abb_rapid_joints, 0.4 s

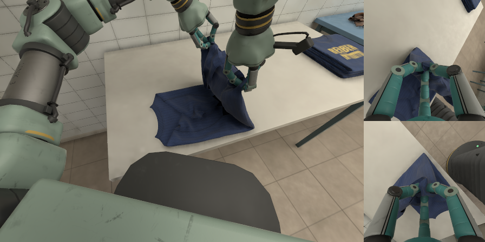R joints 119 19 -94 108 -115 125 88, 434 -88 230, 14 -23 -96, -68 68 -26, 5, tips 0 -12 145, 8 4 143, -9 5 143. L joints 99 25 -82 76 -101 79 -47, 643 28 228, 30 -53 -79, 15 -79 59, 3, tips 0 11 144, 8 -3 143, -9 -4 143. Torso joints 265. Base. Head 11 54. Camera 98 15 490, 57 12 -82, 20 -98 0
T_ROB_R: MoveAbsJ [118.8,19.3,-94.2,107.6,-115.3,124.9,87.9], vmax, fine, tool0;
T_ROB_R: g_MoveTo 5.3;
T_ROB_R: Set_thumb [0.0,-12.1,144.7];
T_ROB_R: Set_index [8.2,3.9,143.1];
T_ROB_R: Set_middle [-9.1,5.5,143.1];
T_ROB_L: MoveAbsJ [99.3,25.5,-81.7,76.2,-101.2,78.8,-46.5], vmax, fine, tool0;
T_ROB_L: g_MoveTo 3.5;
T_ROB_L: Set_thumb [0.0,11.2,143.8];
T_ROB_L: Set_index [7.8,-3.5,142.7];
T_ROB_L: Set_middle [-8.7,-3.7,142.7];
Set_torso [264.8];
Set_base [0.0,0.0,0.0];
Set_head [11.4,54.3];

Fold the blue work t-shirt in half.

T_ROB_R: MoveAbsJ [116.0,16.0,-93.4,109.8,-116.4,124.2,94.0], vmax, fine, tool0;
T_ROB_R: g_MoveTo 7.5;
T_ROB_R: Set_thumb [0.0,6.0,133.6];
T_ROB_R: Set_index [-12.9,-7.4,127.4];
T_ROB_R: Set_middle [11.9,-7.2,128.0];
T_ROB_L: MoveAbsJ [97.0,29.7,-81.8,81.3,-101.9,77.1,-45.5], vmax, fine, tool0;
T_ROB_L: g_MoveTo 6.5;
T_ROB_L: Set_thumb [0.0,-4.8,134.1];
T_ROB_L: Set_index [-13.1,7.4,127.5];
T_ROB_L: Set_middle [12.2,6.9,128.2];
Set_base [-0.1,0.2,0.0];
